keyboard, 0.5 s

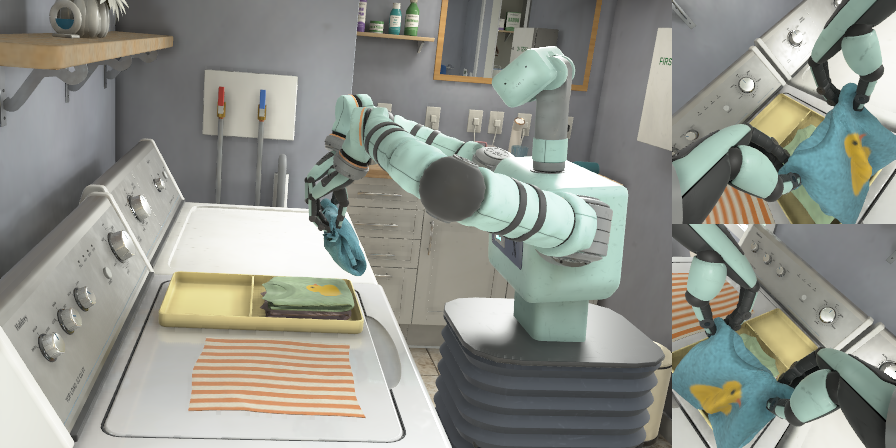R 12 343 1403, 28 95 -12, -93 24 -27, 7, tips 14 31 104, 17 51 105, 3 50 104. L 22 344 1290, 25 95 18, 97 -24 -9, 5, tips 14 -32 103, 18 -50 105, 4 -49 105. Base. Camera 529, 2 26 97, 100 -8 0

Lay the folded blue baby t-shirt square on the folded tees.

R> x7 L> x5 B 0 30 0.0
